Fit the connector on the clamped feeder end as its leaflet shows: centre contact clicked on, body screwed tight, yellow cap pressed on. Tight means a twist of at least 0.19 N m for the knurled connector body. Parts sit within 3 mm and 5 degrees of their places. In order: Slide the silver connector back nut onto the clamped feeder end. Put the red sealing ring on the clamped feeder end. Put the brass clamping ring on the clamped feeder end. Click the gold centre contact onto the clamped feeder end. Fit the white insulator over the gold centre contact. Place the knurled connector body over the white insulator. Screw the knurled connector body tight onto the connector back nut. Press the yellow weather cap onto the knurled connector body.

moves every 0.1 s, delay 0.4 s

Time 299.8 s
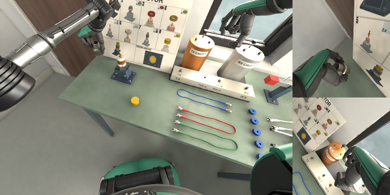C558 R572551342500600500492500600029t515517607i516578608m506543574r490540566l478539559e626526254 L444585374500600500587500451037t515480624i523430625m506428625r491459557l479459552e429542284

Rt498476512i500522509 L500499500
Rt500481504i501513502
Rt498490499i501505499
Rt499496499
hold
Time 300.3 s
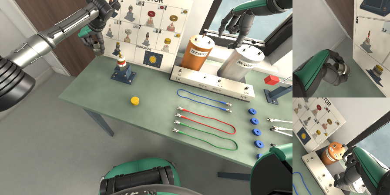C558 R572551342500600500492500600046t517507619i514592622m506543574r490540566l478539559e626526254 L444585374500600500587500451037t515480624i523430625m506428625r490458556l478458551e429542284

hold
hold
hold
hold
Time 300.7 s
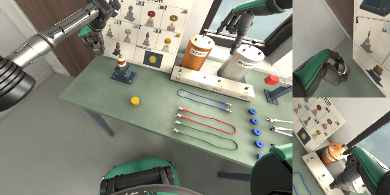C558 R572551342500600500492500600072t515488623i515605624m506543574r490540566l478539559e626526254 L444585374500600500587500451037t515480624i523430625m506428625r490457556l478458551e429542284

R483504502499499508500t500502501i500492502 L513485489500493500500
R465508504498499516500t500508502i500487502 L526472478500485500500
R456511505498499520500t500511501i500484501 L535464472500482500500e515485505
R456511504498499521500t500512501 L535465471500482500500e516476507
R456511505498499521500t500511500i500496500 L535464472500482500500e515456506
R456511505498499521500t500502500i500497500l501500500 L534465472499481500500e518440503
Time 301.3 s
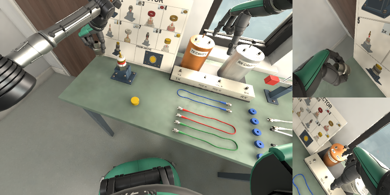C558 R567553343493600499491501600068t515489623i515601625m506543574r490540566l478539559e626526254 L447581371500600500590500457037t515480624i523430625m506428625r490457556l478458551e429542284

R455512505498499521500t500505500i500492500m500500498r500501498l501501499e494495513 L532464471499481500500e523435499
R455513505497499521500t500503500i500499500m500500501r500501500l501500500 L531466471499481500500e530442495
R455511505498499521500t500504500i500498500m500500501 L528474474499481500500e533456493
R455513504498499520500t500501500i500504500r500500501 L523488479499481500500e531473493
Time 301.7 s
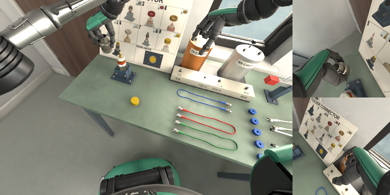C558 R548557345466594495490501599047t515503625i515588625m506543574r490540566l478539559e624525259 L461568360500600501598500481037t515480624i523430625m506428625r490457556l478458551e435532286

R455513505498499520500i500503500 L514508488499487500500
R455513506498499521500 L505522496499493499500
R456515505498499521500 L500520500
R457517504498499520500
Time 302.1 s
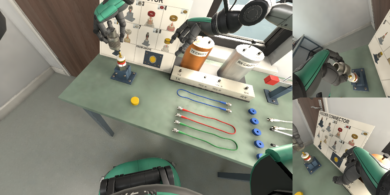C558 R528562347441580491487502599042t515506625i515584625m506543574r490541566l479539559e621523266 L474557349499600501600501508037t515480624i523430625m506428625r490457556l478458551e445509285

R464520501498499519500 L500499499t501471492r500500499
R470524500498499518500
R475528499498500515500
R477533498499500512500
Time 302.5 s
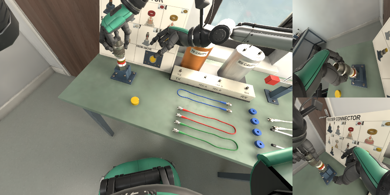C558 R509566349421560487485501599044t515506625i515587626m506543574r490540566l479539559e616524274 L476563347500600500599500517037t515480624i523430625m506428625r490457556l478458551e450509285

R483527498499500508500
R493515499499501504500
R498502500
hold
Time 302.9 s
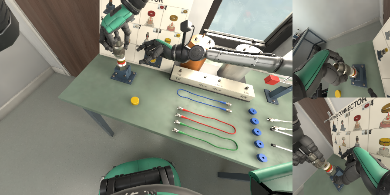C558 R496576349410540484483501599044t515506625i515587626m506543574r490540566l479539559e609536282 L476563347500600500599500517037t515480624i523430625m506428625r490457556l478458550e449510285

hold
hold
R492501498 L500505502e498509501
R483502497 L500510504e500515503
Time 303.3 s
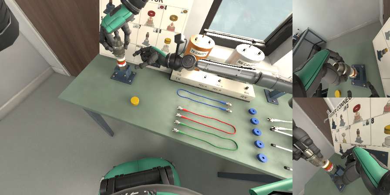C558 R493581349407535484483500599044t515506625i515587626m506543574r490540566l479539559e607548282 L476563347500600500599500517037t515480624i523430625m506428625r490457556l478458550e449510285

R479503497 L500514503e499515502
R481504497 L500515501501500500500e498512503
R484505497 L500516500e496513502
R485505497 L500517500
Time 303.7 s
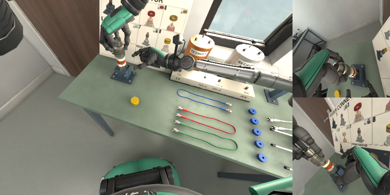C558 R491582349407534484483500599044t515506625i515587626m506543574r490540566l479539559e606547283 L476565347500600500599500517037t515480624i523430625m506428625r490457556l478458550e449511285

R485505497 L500515499
R486505497 L500512499
R491503499 L500506500
R496500500501500500500
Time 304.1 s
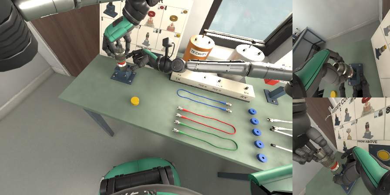C558 R483584347407534484483501599044t515506625i515587626m506543574r490540566l479539559e600541290 L476572348500600500599500517037t515480624i523430625m506428625r490457556l478458550e449517287

hold
hold
Rt500501500i500498500 L500501500500501500500t503468490i499515496m500517494
Rt500503500i500496500 L500501500500502500500t503465488i498517495m500518493
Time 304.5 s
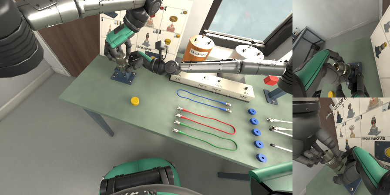C557 R478585347407535484483500599044t515506625i515587626m506543574r490540566l479539559e596539294 L476576348500600500599500517037t514480624i523430625m506428625r490457556l478458550e449520287

Ri500496500 L500501500500503500500i498517495
R500500500t500503500i500495500
Rt500503500i500495500 L500501500500502500500t504465488
Ri500495500 L500501500500503500500
Rt500503500i500495500 L500501500500503500500e496504501
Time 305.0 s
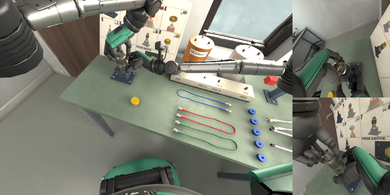C557 R478586347407535484483500599042t515507625i515585626m506543574r490540566l479539559e596539294 L476576348500600501599500516037t514480624i524430625m507428625r490457556l478458550e448520287

Rt500503500i500495500 L500501500500503500500e495506501
R500500500t500503500i500495500 L500501500499503499500e496506501
Rt500504500i500498500 Le497504500
Rt500504500i500500499 L500501500500502500500
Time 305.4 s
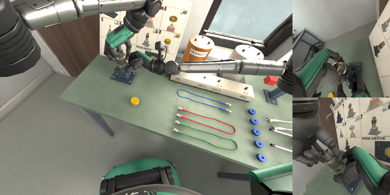C557 R478586347407535484483500599035t515511625i515579626m506543574r490540566l479539559e596539294 L476576348500600501599500512036t515480624i524430625m507428625r490457556l478458550e447520287

Rt500505500i500500499 L500501500500506500500
Rt500505500 L500501500500523500500e480490498
Rt500505500i500501501 L500501500500542500500
Rt500505500 L499501500500552500500e455482491
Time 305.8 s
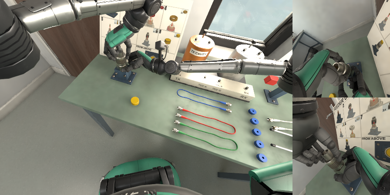C558 R478585347407535484483500599030t515514625i515575626m506543574r490540566l479539559e596539293 L476576348501600500600499509036t515480624i524430625m507428625r490457556l478458550e446522287

Rt500505499 L499501500500554500500
Rt501507499i501492499m500500499 L499501500500554500500
Rt501520495i502479495m500500497r500500497l500500498 L499501500500554500500
Rt503532489i504468490 L499501500500554500500
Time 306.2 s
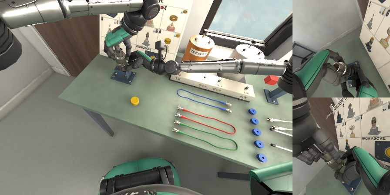C558 R478585347407535484483500599025t515520625i515577625m506543574r490540566l479539559e596539293 L476575348500600500598500478036t515480624i524430625m507428625r490457556l478458550e438518286

Rt503534487i504467489m500500497r500500497l501500497 L498501500500554500500
Rt504536486i505466488m500500497r500500497 L498501500500554500500e462507479
Rm500500497r500500497l501500497 L498501500500554500500
Rt503534487m500500497r500500497 L498501500500551499500t500465488m499517494
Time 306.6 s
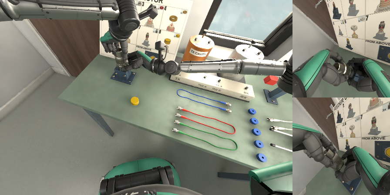C558 R478585347407535484483500599022t515523624i515575625m506544573r490540565l479539559e596539294 L476576348500600500556500417036t516480624i524430625m507429625r490457556l478458550e419515281

Ri497465487m500500497r500500497l500500498 L498501500500548499500
Rm500500497l500500498 L497501501500547499500
Rm500500497r500501497l500501498 L498501501500546499500
Rt505535487i506467489m500500497 L498501501500546500500
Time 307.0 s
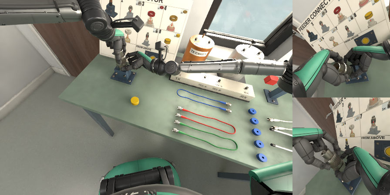C558 R479586347408535484483501599020t518524624i523575626m506544569r490540561l480539556e596539294 L477575348499600500482500402036t518481624i524430625m507429624r490457556l478458550e404517273

L498501501500550500500t498465489
Rt505536486m500501498r499501499l500501499 L498501501500553500500
L498501501499554499500
L498501501499553500500
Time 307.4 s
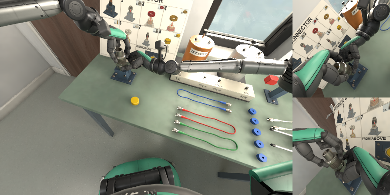C558 R478585347408535484483500599021t514523624i514574625m506544565r491540558l479539553e596538294 L476575348500600500425500434036t518480624i524429625m507428625r490457556l478458550e401525272

Rr500502499l500501499 L498501501500551500500e560495525
L498501502500545500500
L499500502500529500500
hold
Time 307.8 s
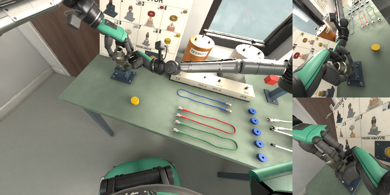C558 R478585347407535484483500599021t516524624i517574625m506545563r490541557l479541551e596539294 L476575348500600501400500500036t517480624i524429625m507428625r490457556l478458550e412532279

hold
hold
L499501501500499501500t499482496i499510498m499510497
L499501501500498501500t501500500i500501500m500501500
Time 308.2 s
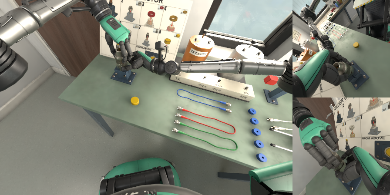C557 R478586347407535484483500599021t516524624i517574625m506545562r490543556l478542551e595539294 L476576348501600500417501556036t517479624i524429625m507427625r490457556l478458550e434531287

L499501501500497500500t500501500i500499500m500499500
L499501501500494500500t500501500i500499500m500499500
L499501501500479500500t500502500i500499500m500499500
L499501501500461500500t500503500i499498500m500498500e445504484
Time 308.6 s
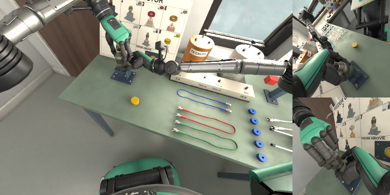C558 R478585347408535484483500599021t516524624i517574625m506545562r490543556l478542550e596539294 L476576348500600500418500558037t517479624i524429625m507427625r490457556l478458550e435530287

L498500500500450500500t499507500i499494500m500493500r500501504l500501503
L499499499500446499500t499505500i499494500m500494500
L500499499500446499500t499502499i499495499m499497499r500502507l501502506e454491474
L501499499500446498500t499500500i500500499m499501500l500501503
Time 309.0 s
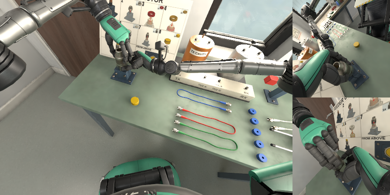C558 R478585347408535484483500599021t516524624i517574625m506545562r490543556l478542550e595539293 L476576348500600501412499547042t517481625i525425626m507424626r490457556l478458550e429531285

L501499499500449498500t499499500i500502500m500502500r500499503
L501499499501452499500m500502500r500500502l500500502
L501499500501454500500r500500502
L501499500500454500500e503487501
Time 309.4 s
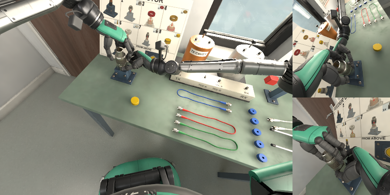C558 R478585347408535484483500599021t515524624i517574625m506545562r490543556l478542550e596539293 L476576348498600500403499476054t516487624i523419626m507418625r490459560l478460554e407530276

L500499500500454499500r500501501l501500502
L500499500501451500500r500501501
Rt506535486 L500499500501447501500
L501500501500445501500e537492522
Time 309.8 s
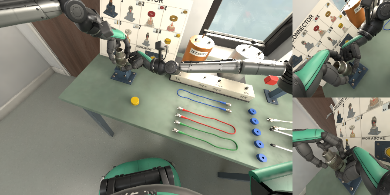C558 R478585347408535484483500599021t515524624i517574625m506545562r490543556l478542550e596539293 L476576348499600500441500420051t515486624i523420626m506421625r490459564l478461557e400522271

L500499501500445501500
L500499500500445501500e547493521
L500500499499445501500
L501499499499445501500e551503516
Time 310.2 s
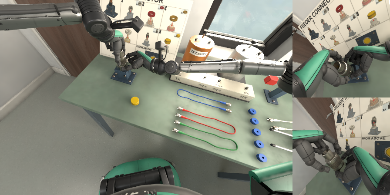C558 R478585347408535484483500599021t515524624i517574625m506545562r490543556l478542550e596539293 L476576348501600500506500400051t515486624i523421626m506421625r490460566l479461559e406520275

L501500499499445500500
L501500499499444501500e553506508
L500500498499447500500
L501498498499465501500
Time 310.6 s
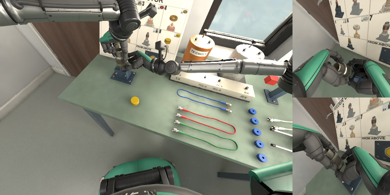C558 R478585347408535484483500599021t516524624i517574625m506545562r490543556l478542550e596539293 L476576348501600501574500433051t515486624i523421626m506421625r490460566l479461559e424518283

L500500498499486500500
hold
L499500499500500500500
L500500500t500498500i500502500m500502500
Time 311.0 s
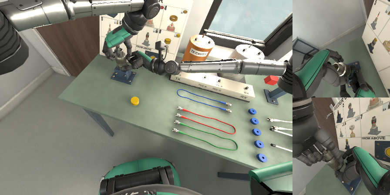C558 R478585347408535484483500599021t516524624i517574625m506545562r490543556l478542550e596539293 L476576348501600501600499504051t515486624i523421626m506421625r490460566l479461559e444521287

L500500500500501500500t500495500i500505500m500505500
L500500500500502500500m500505500
L500500500500503500500t500495500i500505500m500505500
L500500500500503500500t500501500i500505500m500505500
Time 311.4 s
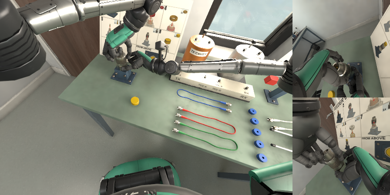C558 R478585347408535484483500599021t516524624i517574625m506545562r490543556l478542550e596539293 L476576348500600500599500517051t515486624i523421626m506421625r490460566l479461559e448522287

L500499500500502500500i500506500m500502500e499495499
L500499500500502500500t500496499i500502499
L500499500500503500500t501483497i500505498m500505498r500500498l500500499
L500500499500505500500t502474494i499511497m500511496r500500497l500500497
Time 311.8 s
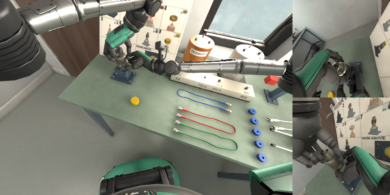C558 R478585347408535484483500599021t516524624i517574625m506545562r490543556l478542550e596539293 L476576348500600500599500515042t515483625i523426626m506426625r490460566l479461559e448522287

L499499500501521500500t501480496i499510498m500510497
L499499500501540500500i499511498m500510497r500500497l501500497
L499499500500551500500t500479496i499512498m500511497r500500497e455484492
L499499500500554500500t501476494i498512497m500512496r500500497l501499498
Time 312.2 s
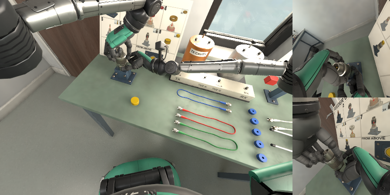C558 R478586347408535484483500599021t516523624i517574625m506545562r490543556l478542550e596539293 L476576348500600500599500511040t516482624i524428625m506427625r490460566l479461559e447521287

L499499500500554500500t501472493i498513497m500512496r500500497l500500498e452488485
L499499500500554500500t501471492i498513496l500500498
L499499500500554500500m500512496r500499497l500500498e454496480
Rt506536486 L499500500500554500500l500499498
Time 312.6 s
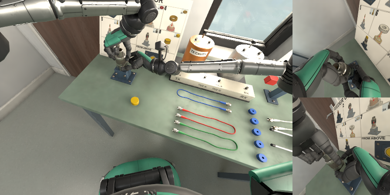C558 R478586347408535484483500599021t516523624i517574625m506545562r490543556l478542550e596539293 L476576348500600500594500465038t516482624i524429625m506429625r490460562l479460555e435517286

L499500500500554500500
L498500500500554499500i498514497r499499499l500499499e466509480
L498500500500551499500
L498499500500548499500
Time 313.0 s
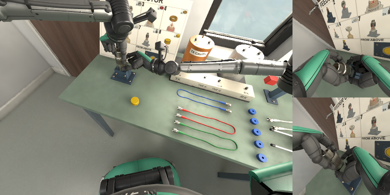C558 R478586347407535484483500599021t516523624i517574625m506545562r490543556l478542550e596539293 L476576348500600500542500409037t516481624i524429625m506429625r491460558l479460553e416514279

L498500500500546499500i498515496m499514495r500498499
L498500501500545499500
L499499501500546499500
L498500501500549500500t499473493l500499500e517529514
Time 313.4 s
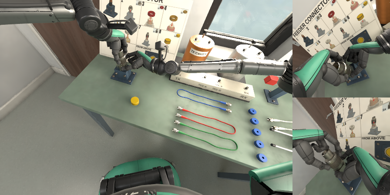C558 R478585347408535484483500599021t517523624i517574625m506545562r490543556l478542550e596539293 L476576348500600500469500405037t517480624i524428625m506428625r490459557l479459551e403517272

L498500501500552500500
L498500501499554499500
L498500501499554499500
L499500501499551500500e558495525
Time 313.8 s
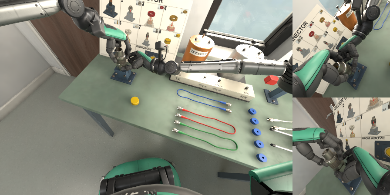C558 R478585347407535484483500599021t517523624i517574625m506545562r490543556l478542550e596539294 L476576348499600500418500443037t517480624i524428625m505428625r490457556l478459551e401525272

L499500501499547500500
L499499501500533500500t498474493i497516496m501514495
L499499500500515500500
hold
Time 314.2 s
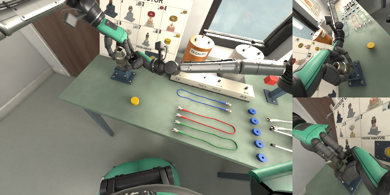C558 R478586347408535484483500599021t518523624i517574625m506545562r490543556l478542550e595539294 L476576348500600501401500515037t517479624i525428625m505428625r490457556l478458551e416533281

hold
L499500501499499501500t498476494i498515497m500513496
L499500501500498501500t499489498i499507499m500506498
L499500501500497501500t501500500i500499500m500500501
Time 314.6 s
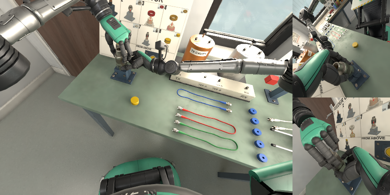C558 R478585346407534484483500599021t518523624i517574625m506545562r490543556l478542550e595538293 L476576348501600501418501558037t517480624i524428625m506428625r490457556l478458551e434530287

L499500501500494500500t500501500m500499500
L499500501500478500500t500502500i500499500m500499500e467501492
L499500501500461500500t500502500i499499500m500499499
L498500499499450500500t500504500i499497500m500497500
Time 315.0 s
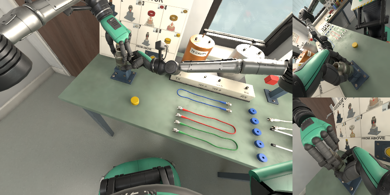C558 R478585347407535484483500599021t518523624i517574625m506545562r490543556l478542550e596538294 L476576348501600500418500557038t516480624i524428626m506427625r490457556l478458551e435530287

L499500499499446499500t500505500i499495500m500495500r500502504l501502503e444497474
L500500499500445499500t499503500i499495500m500495500r500501503l500501503
L501499499500446499500i500498500m500498500r500502507l500501504
L501499499500449498500i500501500r500500504l500501502
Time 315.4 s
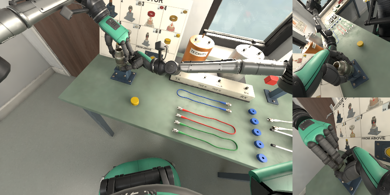C558 R478586347408535484483500599021t517523624i517574625m506545562r490543556l478542550e595539293 L476576348499600501405499532043t516482624i525424626m506425626r490457556l478458551e422531283

L501499500501452498500r500500504l500500502e488473488
L500500500501454499500r500500502l501502503
L501499500500454500500r500500502e504485501
L501501499500453500500l501501503
